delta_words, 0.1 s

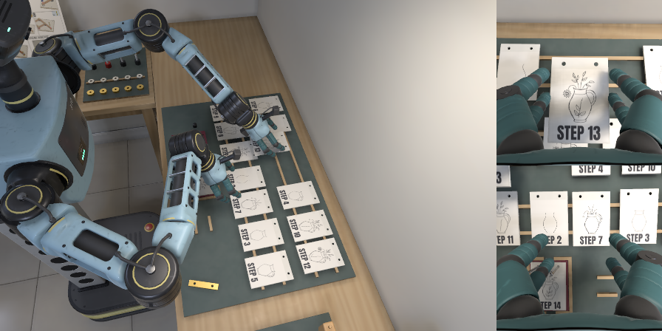R -19 796 495, 43 90 10, 22 0 -98, 75, tips 19 -46 132, 19 45 132, -19 46 132, -19 -44 131. L 122 821 686, 60 79 14, 22 0 -97, 74, tips 19 45 131, 19 -45 131, -19 -47 131, -19 48 131. Base. Camera 1711, 4 82 58, 100 -5 0

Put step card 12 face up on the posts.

R right 61 down 2 near 38 tipright 2 open 4t500498499i500503499m500503499r500496499 L left 50 up 13 near 30 tipleft 3 open 1t500500500i500500500m500515500r500486500 B500500500
